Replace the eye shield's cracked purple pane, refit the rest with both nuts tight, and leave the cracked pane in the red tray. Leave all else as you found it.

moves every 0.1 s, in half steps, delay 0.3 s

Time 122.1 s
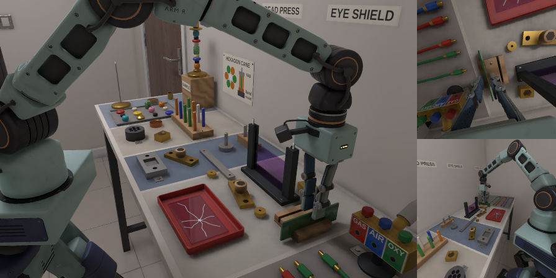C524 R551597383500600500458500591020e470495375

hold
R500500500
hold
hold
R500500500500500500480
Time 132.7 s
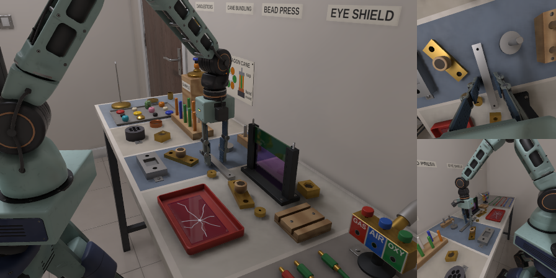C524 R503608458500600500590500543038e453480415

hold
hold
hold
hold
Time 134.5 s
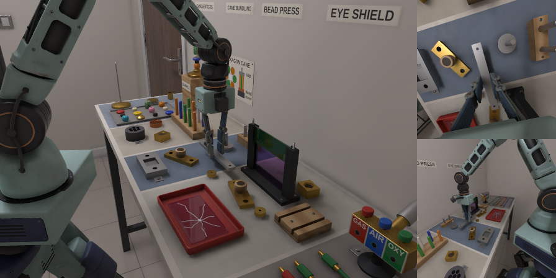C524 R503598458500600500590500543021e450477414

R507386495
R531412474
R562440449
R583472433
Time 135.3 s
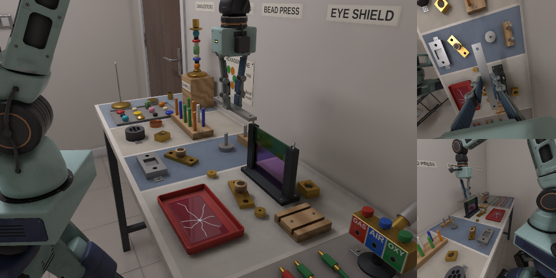C524 R517561447500600500590500543021e440472407

R556516453
R530520475
R512522492
R501514498
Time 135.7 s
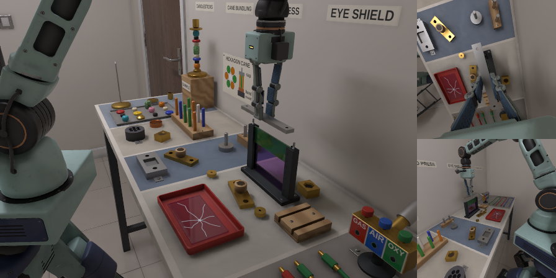C524 R535563432499600500590501543021e453478403

hold
hold
hold
R500500500
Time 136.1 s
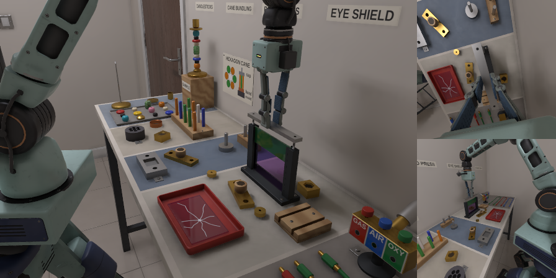C524 R537567430500600500590500543021e456480402

R500504500
R500508500500502500500
R500510500
R502510501
R500510500
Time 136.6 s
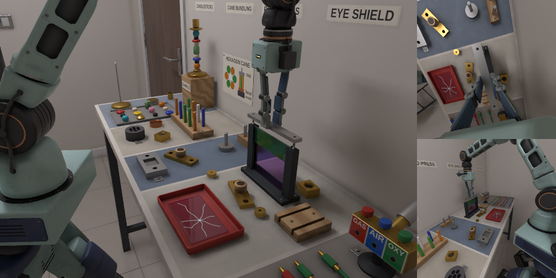C524 R537567430500600500591500542021e456480403

R500510500
R500510500
R500510500
R500510500
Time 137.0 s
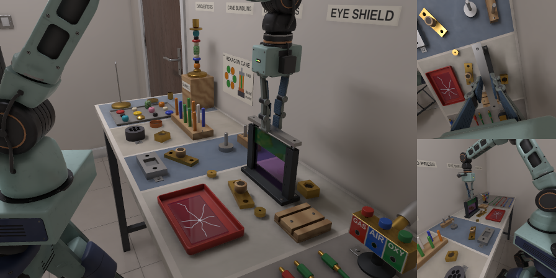C524 R537570430500600500591500542021e456480403

R500508500
hold
hold
R500502500500500500516
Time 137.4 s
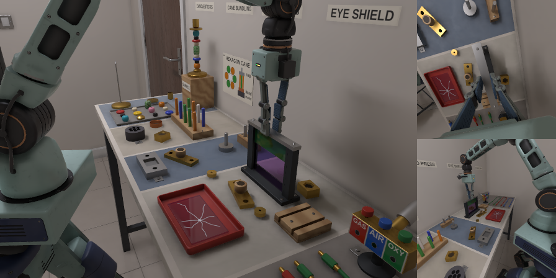C524 R537572430500600500591500542021e457480403

hold
hold
hold
R500496500
R500486500
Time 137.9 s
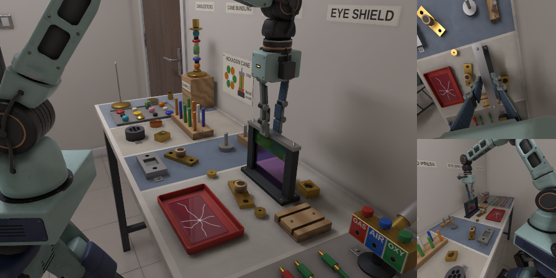C524 R537572430500600500591500542030e457480403

R496472502500498500504
R482454506500488500500
R461446510500476500500
R429462517500458500500
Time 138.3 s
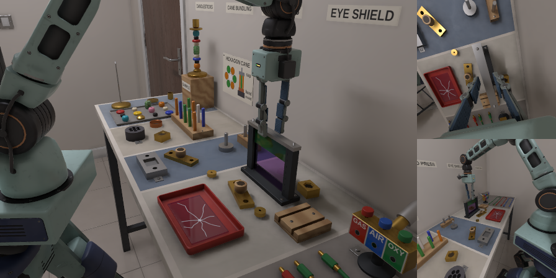C524 R537571430500600500591500542037e457480403

R402488526500442500500
R391508530500432500500
R392522531499426502500
R410546525500420503500
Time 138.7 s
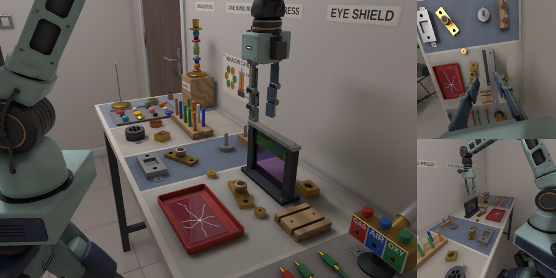C524 R529562432500600500582500558041e448475402

R430574520500416503500
R456596510500418503500
R479606506500426500500
R496606502500434500500
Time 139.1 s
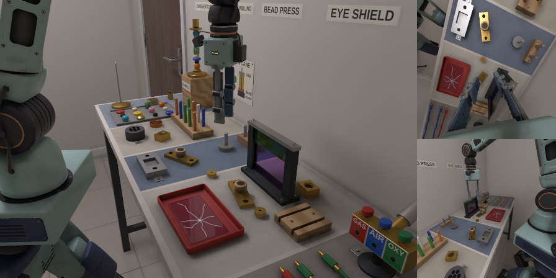C524 R507567439501600500539500592041e433468401

R499596502500444500500e560526492
R500568500502460501500e546522491
R500540500502474501500e527514496
R498518499e511504499
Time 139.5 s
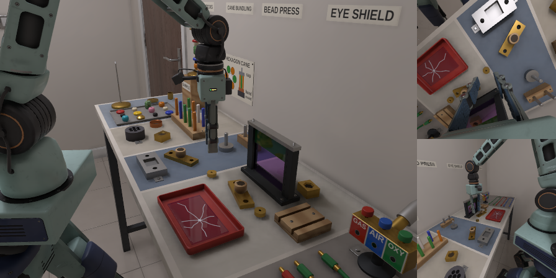C524 R501589440500600500483501599041e439470401

hold
hold
hold
hold
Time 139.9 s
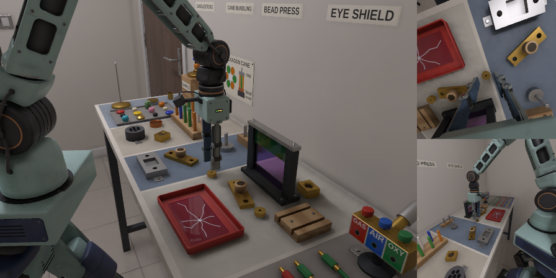C524 R500600440499600500462500593041e446474400

R502508501
R500518500
R500526500
R500528500
R500528500
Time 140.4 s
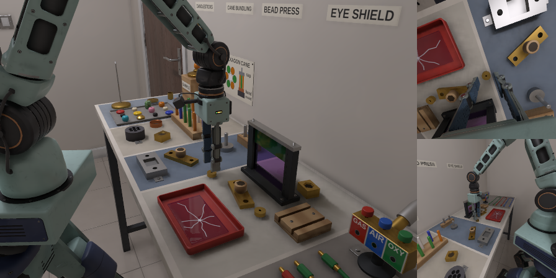C524 R501601440500600500463500593041e447474400

R498522499
R498512499
hold
hold
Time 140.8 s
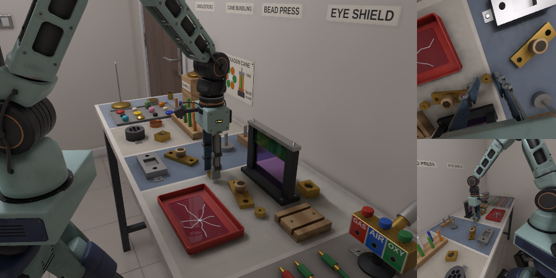C524 R501607440499600500463500593041e451476401

R500500500501498498460
hold
R500500500500500500500
hold
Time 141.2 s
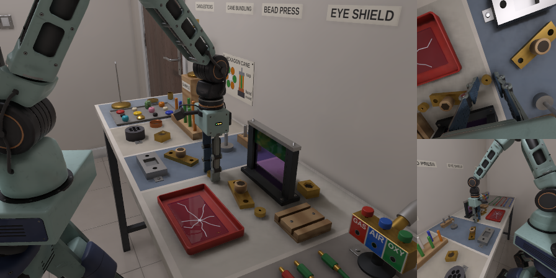C524 R500608440500600500463500593041e451477401

hold
hold
hold
hold
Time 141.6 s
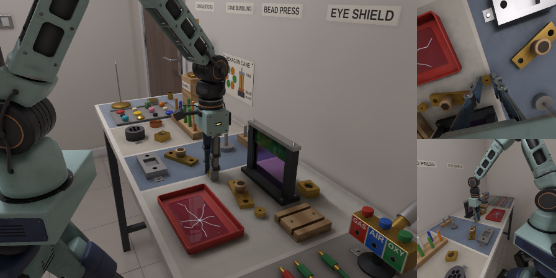C524 R500608440500600500462500593025e451477401

R503484500
R503466500498494499500
R500446500500466500500
R499434502500436500500
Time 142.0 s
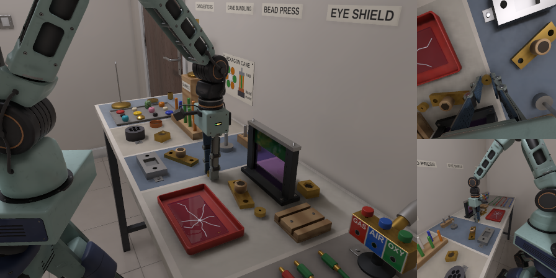C524 R500608440500600500462500593025e451477401

R498428499500414500500
R500428500500404500500
R500428500499398502500
R500428500499398502500
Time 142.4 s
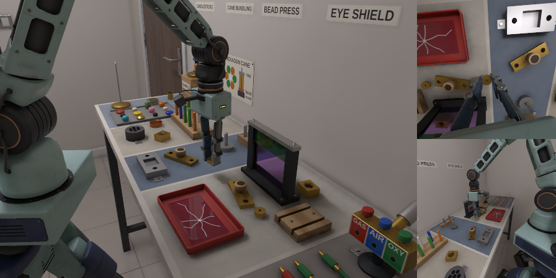C524 R500595440501600500435500576025e445473399

R500430500500400500500
R503432500500398500500
R509438502500398500500e495500481
R516446505500398500500
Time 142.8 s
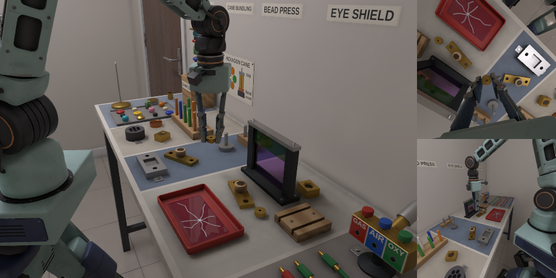C524 R500579440500600500401500510025e438470395

R526456506500398500500
R534466509500398500500
R544476512500400500500
R551484516500398500500
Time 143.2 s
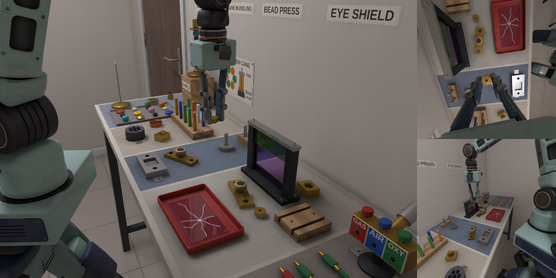C524 R503566441500600500421500438025e436469391

R560494518500398500500
R565500519501400498500
R566502520501404498500
R560504518500410497500
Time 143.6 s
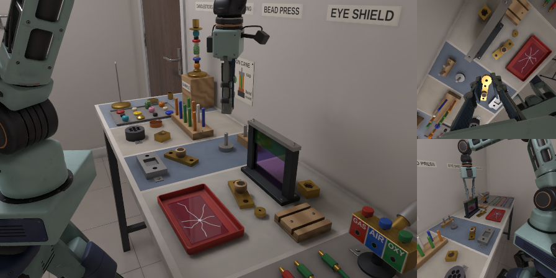C524 R513561444499600500486500401025e447475386

R546514514500432497500
R528522510501456498500
R512524504501480498500
R504520501
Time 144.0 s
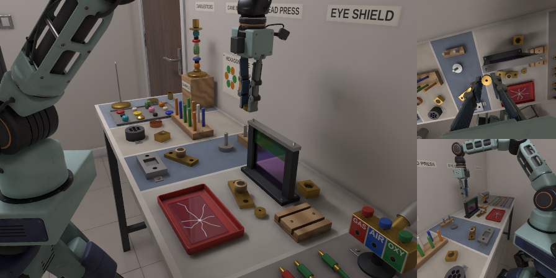C524 R526562447500600500552500415025e464487385

R500512500500500500500
hold
hold
hold
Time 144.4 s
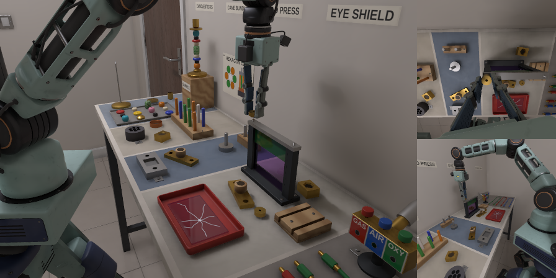C524 R529567448500600500564500423025e468491385

R500502500
R500506500
R500508500
R500510500
R498510499
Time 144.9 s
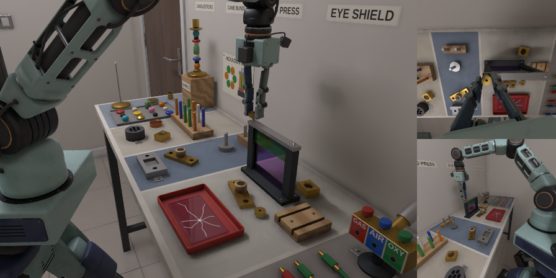C524 R529567448500600500564500423025e469491385

R499508502500502500500
R499506502500522500500
R499506502500546500500e496494505
R499506502500578500500
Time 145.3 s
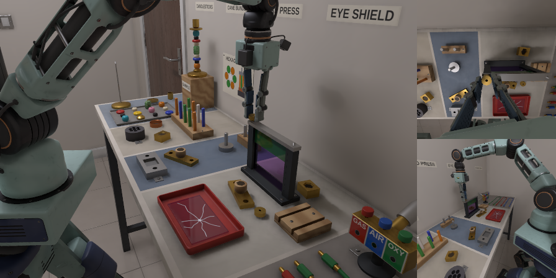C524 R529569448500600500563500423025e469491385

R499506502499606502500
R499506502499618502500
R499506502500618500500
R499506502500620500500
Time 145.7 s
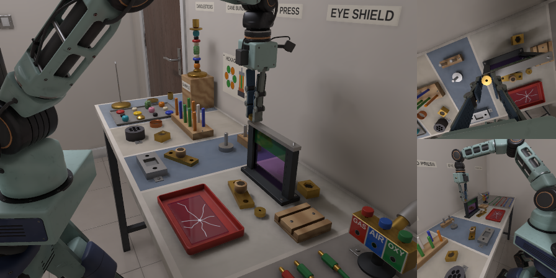C524 R529569448501600500524500403025e468490386

R499506502502622501500
R499506502502622501500
R499504504500620500500e487490523
R499504504499620502500
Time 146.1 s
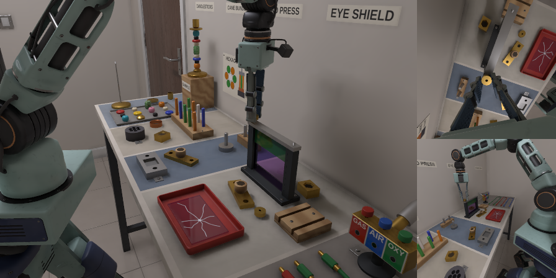C524 R529569448501600500440500420025e463485392

R500504503502620501500
R500504503500620500500
R500504503500618500500
R502504504500620500500
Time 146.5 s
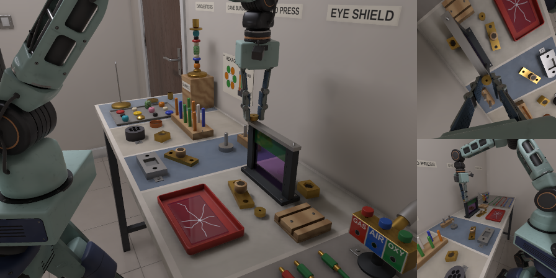C524 R529569448500600500400500496025e460482397

R502504504500620500500
R502504504500620500500
R503504503500620500500
R503504503501620498500
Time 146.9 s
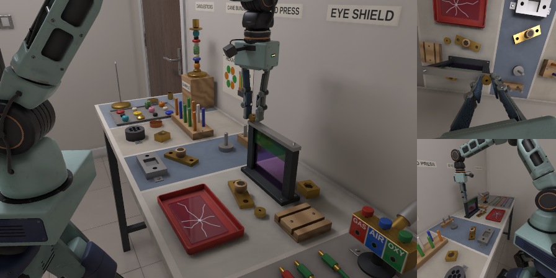C524 R529569448500600500434500575025e457480403

R503504503501622498500
R503504503500622500500
R502504501500620500500e494498513
R502502501501618498500
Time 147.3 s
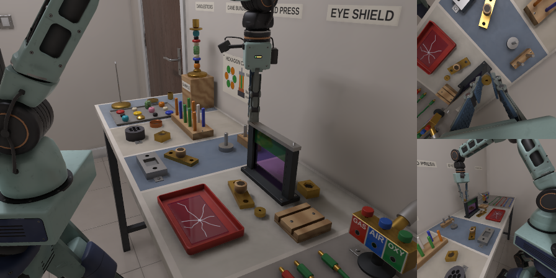C524 R529569448500600500517500599025e454479407

R502502501500620500500
R502502501500622500500
R502502501500620500500
R500502500500618500500
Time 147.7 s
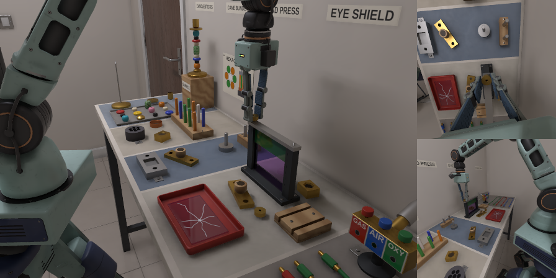C524 R529569448500600500587500549025e452478411

R500502500498618499500
R500502500500618500500
R500502500500610500500
R500500500500570500500
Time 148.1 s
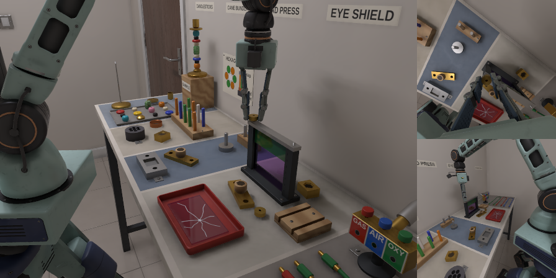C524 R529569448500600500593500462025e450478415

R500498500500526500500
R499496502
R499494502
hold
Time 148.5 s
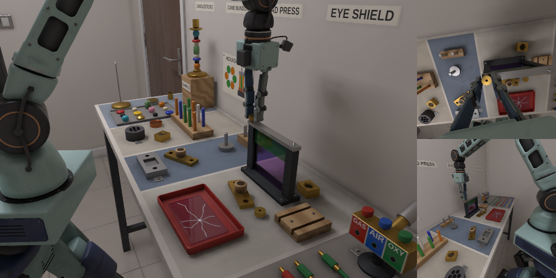C524 R529569448500600500552500415025e449478419

hold
R500498500
hold
hold
hold
R500500500
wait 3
R500496500500496500510
R499494502500484500500
R500496500500444500500
R500500500500404500500
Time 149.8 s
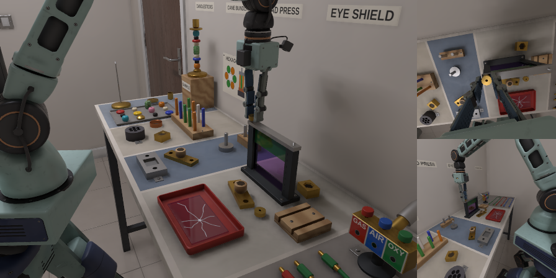C524 R529569448500600500552500414025e449478419

R501502498500384500500
R498502499500380500500
R498500499500382500500
R500500500500382500500
